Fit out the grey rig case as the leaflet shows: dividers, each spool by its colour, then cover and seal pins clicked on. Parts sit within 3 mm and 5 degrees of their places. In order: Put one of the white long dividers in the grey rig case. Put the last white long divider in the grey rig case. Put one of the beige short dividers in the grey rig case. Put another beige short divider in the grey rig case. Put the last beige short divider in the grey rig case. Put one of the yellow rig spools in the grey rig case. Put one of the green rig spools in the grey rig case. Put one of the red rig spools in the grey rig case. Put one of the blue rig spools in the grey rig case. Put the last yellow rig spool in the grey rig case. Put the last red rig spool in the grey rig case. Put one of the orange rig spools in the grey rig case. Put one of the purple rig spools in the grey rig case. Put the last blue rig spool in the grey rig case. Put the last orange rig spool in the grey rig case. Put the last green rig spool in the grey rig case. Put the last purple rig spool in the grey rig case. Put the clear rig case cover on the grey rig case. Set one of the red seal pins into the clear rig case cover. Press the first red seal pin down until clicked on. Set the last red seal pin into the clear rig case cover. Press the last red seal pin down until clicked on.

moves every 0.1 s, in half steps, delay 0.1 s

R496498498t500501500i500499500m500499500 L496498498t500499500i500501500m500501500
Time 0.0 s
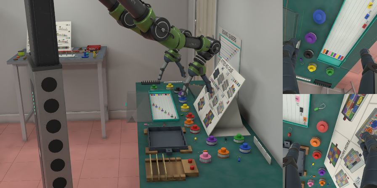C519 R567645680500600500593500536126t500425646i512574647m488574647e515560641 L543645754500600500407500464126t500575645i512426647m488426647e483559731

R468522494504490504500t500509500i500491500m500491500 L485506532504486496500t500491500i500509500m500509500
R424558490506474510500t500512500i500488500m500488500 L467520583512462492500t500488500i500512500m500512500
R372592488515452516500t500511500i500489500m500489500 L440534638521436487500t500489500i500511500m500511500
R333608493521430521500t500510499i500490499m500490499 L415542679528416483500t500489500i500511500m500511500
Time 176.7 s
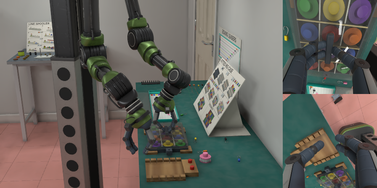C519 R497651541500600500408500539023t500479645i512519647m488519646e451585628 L526666618506600500400506497007t500511644i512486646m488486646e501579689

hold
L498520507
L498508504
L498500504
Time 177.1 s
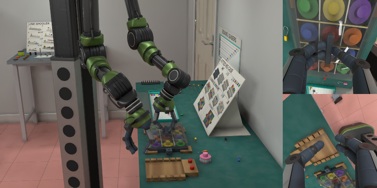C519 R497651541500600500408500539023t500479645i512519647m488519646e451585628 L525667618506600499400506497007t500510643i512486646m488486646e501579689

L498492504
L497488503
L497486503
hold
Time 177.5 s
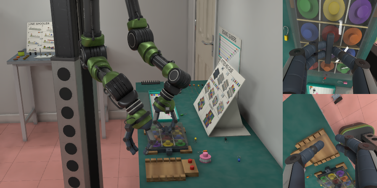C519 R498651540500600500408500539023t500479645i512519647m488519646e451585628 L526666618506600500400506497007t500511644i512487646m488486646e500580690

hold
hold
hold
L499496501
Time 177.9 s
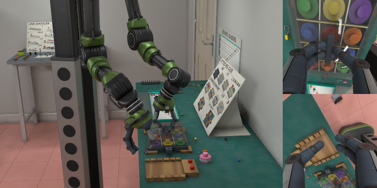C519 R498651541500600500408500539023t500479645i512519647m488519646e451585628 L525665619506600500400506497008t500511644i512487646m488486646e500580690

L499500501t500478489i500519492m500518493
Lt500492497i500507498m500506498
Lt500501500i500499500m500499500
Lt500502500i500498500m500498500
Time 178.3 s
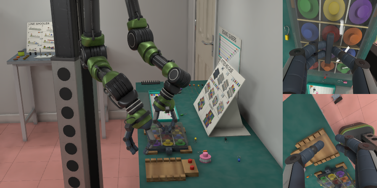C519 R498651541500600500408500539023t500479645i512519647m488519646e451585628 L526666618506600500400506497008t500511644i512486647m488486647e500580690

Lt500503499i500497499m500497499
Lt500504499i500497499m500497499
Lt500506501i500496500m500496500
Li500497500m500497500
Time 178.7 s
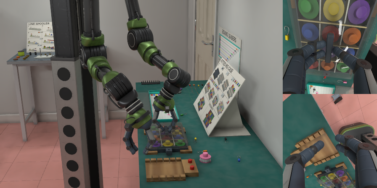C519 R498651541500600500408500539023t500479645i512519647m488519646e451585628 L525665618506600500400506497015t500515644i512483646m488483646e500580690

R499498501499498499500 L500496503t500504501
R500498503494488500500 L501476507500502500500
R501498504489474502500 L505454514500506500500
R504500504481456503500 L526444538499520496500
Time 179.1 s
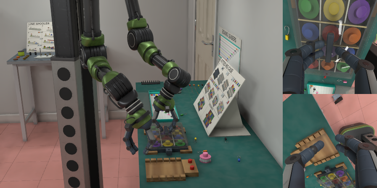C519 R498651540500600499407500538023t500479645i512519647m488519646e451585628 L525665619506600500400506497023t500520645i512480647m488480646e500580690

R507500505474440504500 L551450567498536491500
R510502505470428505500 L584468589495552483500
R511502504467424505500 L610484597493564477500
R511502504467420505500 L627498599490568471500
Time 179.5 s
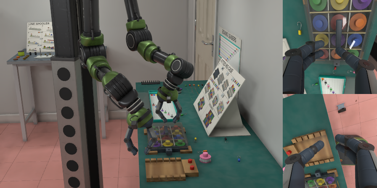C519 R499651540500599487401501510023t500479645i512519647m488519646e450585630 L532657626510600497401510513023t500521645i512480647m488480646e498582697

R510502502467420505500 L631506600491570468500
R508502501467420505500 L627506607492572470500
R508502501467420505500 L617504618496574471500
R508502501467420505500 L598500632503574479500
